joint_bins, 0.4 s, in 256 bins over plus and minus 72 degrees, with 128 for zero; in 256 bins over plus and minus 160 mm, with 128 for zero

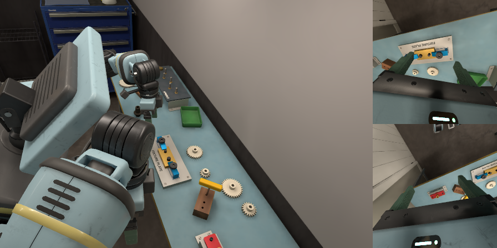R joints 4 138 69 106 -42 101 -121, 377 -210 309, 0 0 -100, 0 100 0, 110. L joints 130 52 -72 115 -76 100 -127, 460 214 155, 10 -14 -99, 24 96 -11, 99. Torso joints 334. Base. Camera 390 -459 777, 22 71 -67, 98 -19 11

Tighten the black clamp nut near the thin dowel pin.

129 128 128 127 128 129 128 255 131 130 129 129 131 127 129 254 126 128 128 128
